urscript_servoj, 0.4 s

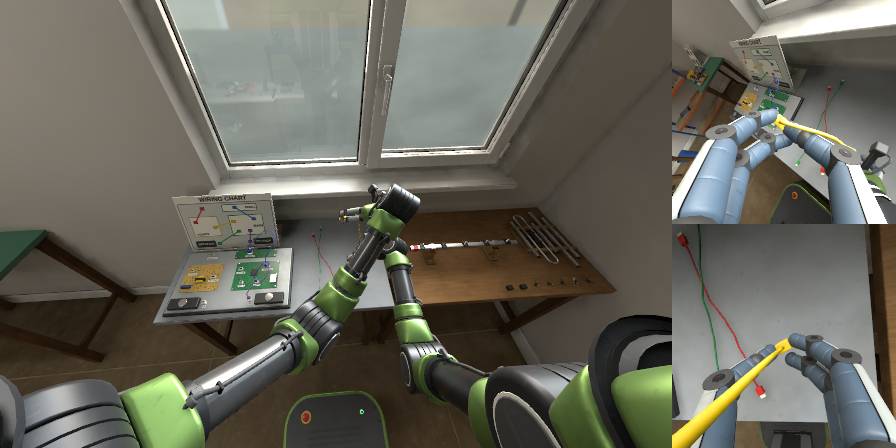R joints 1 12 86 48 -80 85, 619 -137 857, 33 11 -94, -5 -99 -13, 9, tips 0 -15 146, 12 14 147, -12 8 147. L joints -45 39 87 -27 -101 124, 607 -77 1139, 43 69 -59, 39 -73 -57, 0, tips 0 7 143, 12 -15 148, -12 4 141. Torso joints 664. Base. Camera 113 -8 1668, 67 -5 -74, -7 -100 0
servoj([0.0221, 0.2130, 1.5003, 0.8314, -1.3977, 1.4789]) # right
rq_move(238) # right
set_thumb([0.000, -0.015, 0.146]) # right
set_index([0.012, 0.014, 0.147]) # right
set_middle([-0.012, 0.008, 0.147]) # right
servoj([-0.7841, 0.6871, 1.5169, -0.4788, -1.7550, 2.1646]) # left
rq_move(255) # left
set_thumb([0.000, 0.007, 0.143]) # left
set_index([0.012, -0.015, 0.148]) # left
set_middle([-0.012, 0.004, 0.141]) # left
set_torso([0.664])
set_base([0.000, 0.000, 0.0000])

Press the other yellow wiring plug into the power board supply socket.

rq_move(255) # right
set_thumb([0.000, 0.015, 0.129]) # right
set_index([0.012, -0.012, 0.135]) # right
set_middle([-0.012, -0.014, 0.135]) # right
set_thumb([0.000, -0.018, 0.126]) # left
set_index([0.012, 0.015, 0.133]) # left
set_middle([-0.012, 0.014, 0.134]) # left
set_base([0.000, 0.000, -0.0001])
